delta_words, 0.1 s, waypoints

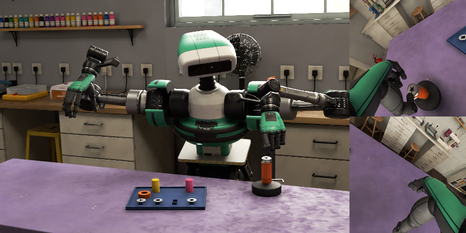R -336 340 1885, 0 100 0, -55 0 -84, 96, tips 15 -12 123, 21 106 124, 4 106 125, -13 107 122, -28 104 102. L 277 455 1640, 0 100 0, 7 0 100, 22, tips 17 -21 107, 17 -72 108, 6 -44 74, -10 -40 66, -21 -39 59. Base. Camera 1401, -1 19 98, 100 3 0

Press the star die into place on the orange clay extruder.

R right 1 up 1 tipaway 0 L down 15 away 1 cw 1t500500500i500500500m500501499r500500498l499500499 B501500500
